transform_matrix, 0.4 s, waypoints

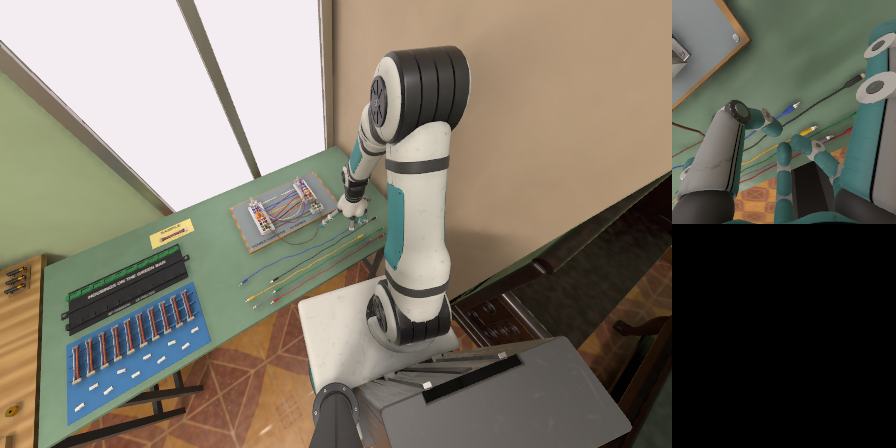R 460 -35 60, 0 0 -100, -96 -28 0, 16, tips 0 -17 133, 113 -37 129, 9 13 133, -9 13 133, -113 -36 129. Base. Camera 8 166 832, 50 -15 -85, -29 -96 0
matrix: 0.281 -0.960 -0.004 0.460 -0.960 -0.281 0.000 -0.035 -0.002 0.004 -1.000 0.060; gripper: 0.016; thumb: 0.000 -0.017 0.133; index: 0.113 -0.037 0.129; middle: 0.009 0.013 0.133; ring: -0.009 0.013 0.133; little: -0.113 -0.036 0.129
base: 0.000 0.000 0.000

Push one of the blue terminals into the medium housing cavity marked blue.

matrix: 0.280 -0.960 -0.002 0.459 -0.960 -0.280 -0.005 -0.039 0.004 0.004 -1.000 0.054; gripper: 0.017; thumb: 0.000 -0.016 0.132; middle: 0.009 0.013 0.132; little: -0.113 -0.037 0.129
